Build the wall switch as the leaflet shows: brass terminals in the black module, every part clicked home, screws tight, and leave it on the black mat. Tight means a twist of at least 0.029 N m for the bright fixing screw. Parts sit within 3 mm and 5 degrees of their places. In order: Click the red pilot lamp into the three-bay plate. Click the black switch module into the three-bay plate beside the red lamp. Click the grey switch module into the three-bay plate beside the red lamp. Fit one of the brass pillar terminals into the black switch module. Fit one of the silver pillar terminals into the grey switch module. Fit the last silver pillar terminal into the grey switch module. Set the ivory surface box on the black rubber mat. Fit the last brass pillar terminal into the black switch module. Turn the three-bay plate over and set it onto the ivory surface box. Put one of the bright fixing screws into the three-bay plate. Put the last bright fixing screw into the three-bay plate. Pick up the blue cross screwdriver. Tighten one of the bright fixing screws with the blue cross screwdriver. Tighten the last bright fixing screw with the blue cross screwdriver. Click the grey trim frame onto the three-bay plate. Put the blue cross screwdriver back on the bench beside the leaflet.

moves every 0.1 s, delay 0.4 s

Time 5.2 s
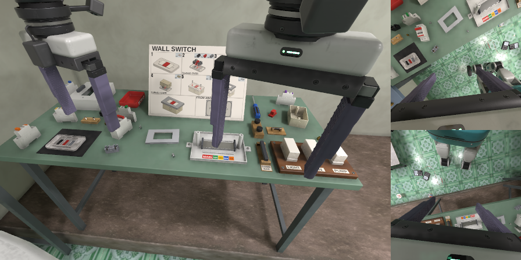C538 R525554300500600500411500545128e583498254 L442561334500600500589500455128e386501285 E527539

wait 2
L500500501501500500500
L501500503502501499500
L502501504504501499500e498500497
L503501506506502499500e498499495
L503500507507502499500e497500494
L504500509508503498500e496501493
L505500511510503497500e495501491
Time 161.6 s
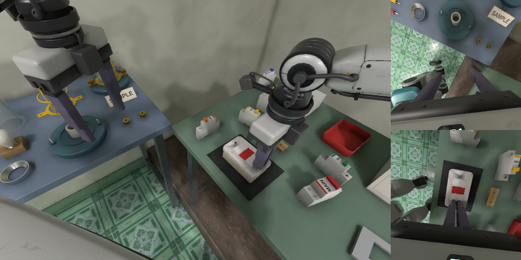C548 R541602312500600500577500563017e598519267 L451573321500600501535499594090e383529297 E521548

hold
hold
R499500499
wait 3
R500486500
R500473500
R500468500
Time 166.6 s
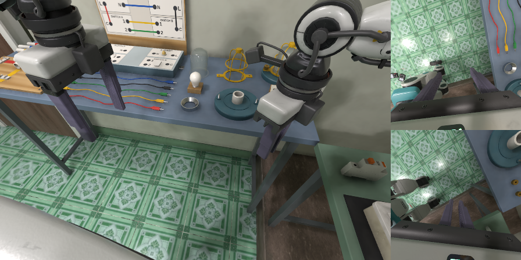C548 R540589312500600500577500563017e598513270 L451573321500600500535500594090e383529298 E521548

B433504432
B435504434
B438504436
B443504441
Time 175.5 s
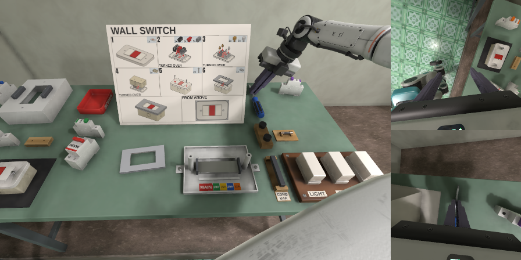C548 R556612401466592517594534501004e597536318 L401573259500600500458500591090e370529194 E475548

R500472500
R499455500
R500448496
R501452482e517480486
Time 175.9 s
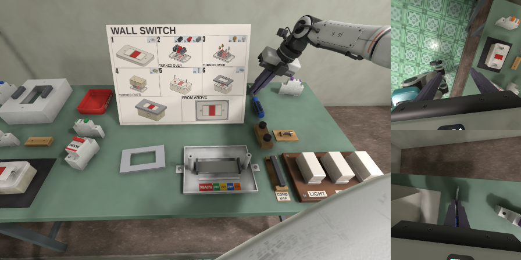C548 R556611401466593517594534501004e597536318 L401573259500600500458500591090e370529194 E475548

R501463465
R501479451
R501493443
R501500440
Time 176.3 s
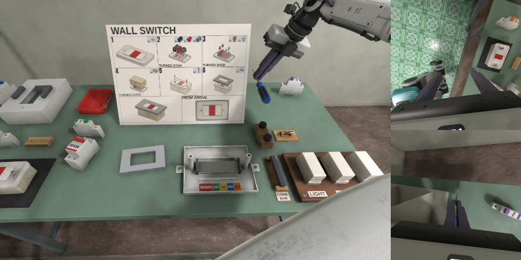C548 R556590398466593518594534501004e601528314 L401573259500600500458500591090e370529194 E475548

R501501439
R501501439
R499501439497501500500
R492498441494506499500
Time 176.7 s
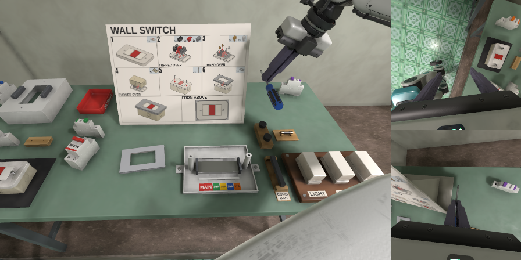C548 R557585375467592519594534501004e618530299 L401573259500600500458500591090e370529194 E475548

R483496445490512497500
R473494456486519496500
R465492467482524496500 L502499501500498500470
R460491475480526498500 L512493507500490500500
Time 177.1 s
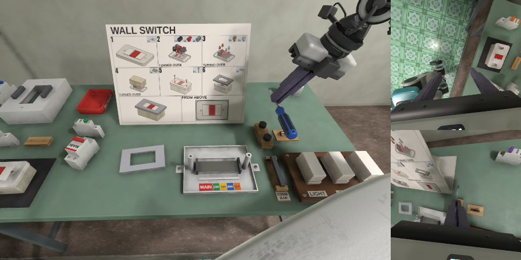C548 R555584349468593517594533496004e627538284 L401573259500600500458500591090e370529194 E475548

R459490480481527500500e474476535 L523485513500480500500
R458489482481526502500e475477529 L532480518500472500500
R455488482480526504500 L537477520500467500500
R451487480480524508500 L539477521500466499500e511471539
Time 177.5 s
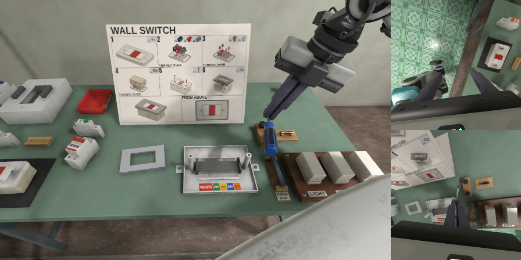C548 R542581333477597504588523459004e621532294 L404572260500600500452500588088e370529197 E475548

R447485480480522512500 L539476522500466499500e515465535
R443483479481519516500 L538476521500465500500e519466534
R440481479482515520500 L538477521500465500500
R439480479484510524500 L539478521501466499500
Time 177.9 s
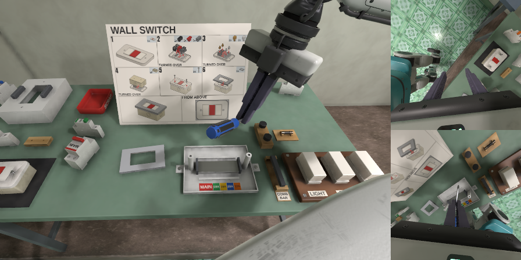C548 R519575323467593484561508421004e611523305 L421561270500600500414500552060e373519214 E475548

R439479479485505527500 L540479521501466499500
R439478479486502528500 L541483521500466500500
R441478480488501528500 L541487522500466500500
R445479481489501527500e484520514 L542491521500466500500
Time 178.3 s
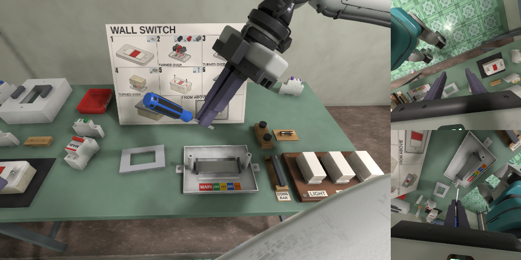C548 R493567314438573470543500410004e606524310 L438551279500600500400500502060e383505229 E475548

R451480483490501525500e482523514 L542494520501466499500
R461483488492501521500 L538497518501470499500
R471487492494501516500 L530499514501477499500
R484493496497501509500 L517500508501487500500
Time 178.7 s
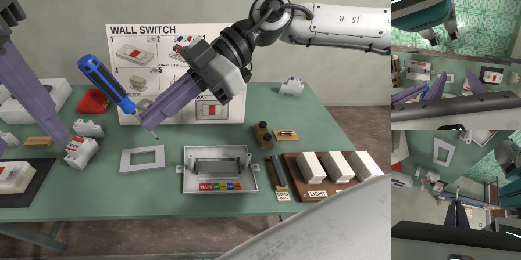C548 R468558305416537460543499410004e599531316 L456546288499600499412499452060e397494242 E475548

L505500502
hold
R500500500500500500500
L499500501
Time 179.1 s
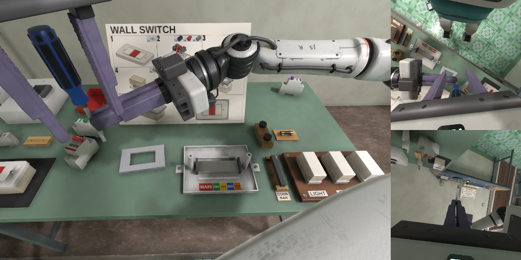C548 R457553302411517459542500409004e592540320 L467545293499600500429499429060e408489248 E475548

L495501506e499499500
L489503511
L486504513
L486504514
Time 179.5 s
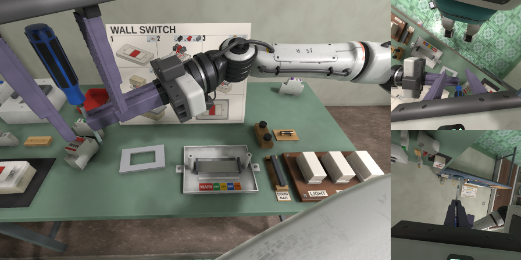C548 R457553302411517459542500409004e592540320 L466545294500600500429500429060e408489248 E475548

L487503514
L488503512500500500500
L492502507
hold
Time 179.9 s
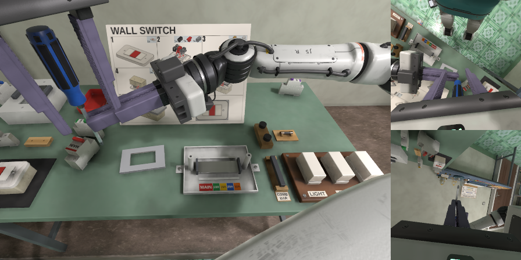C548 R457554302411517459542500409004e592540320 L461547300500600500429500430060e407491248 E475548

hold
L501499500500500500460
L500500500500500500460
L500500500500500500460
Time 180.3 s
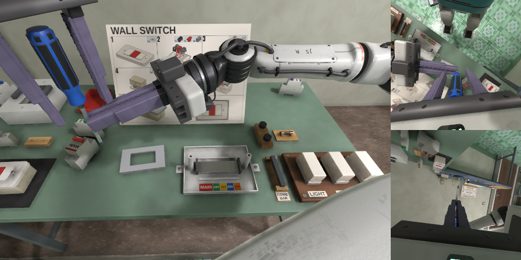C548 R457554302411518459542500409004e592540320 L458547302500600500429500429060e406492249 E475548

hold
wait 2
L500500500500500500460
L500500500500500500470
hold
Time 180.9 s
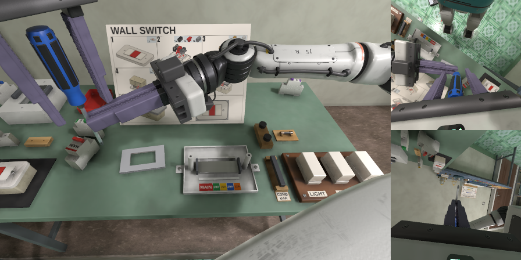C548 R457554302411517459542500409004e592540320 L458547302500600500429500429060e406492249 E475548

hold
hold
hold
R500500499500500500522
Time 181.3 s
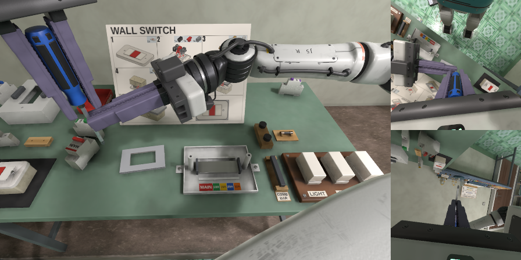C548 R458554302411518459542500409004e593540320 L458547302500600499429499429025e406492249 E475548

hold
hold
hold
hold
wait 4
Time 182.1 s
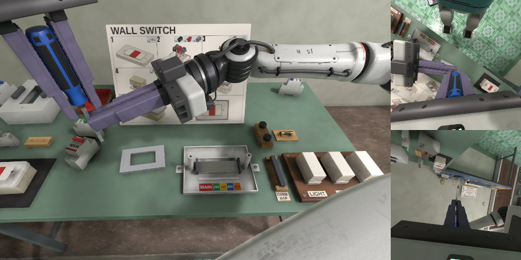C548 R458554302410518459542500409008e593540320 L458547302500600500429500429025e406492249 E475548

hold
R512497506 L486504501500492500500
R525496511500500499500 L470508502500483500500
R537501514503500493500 L456511502500475500500
R545508515507499484500 L447514503500470500500
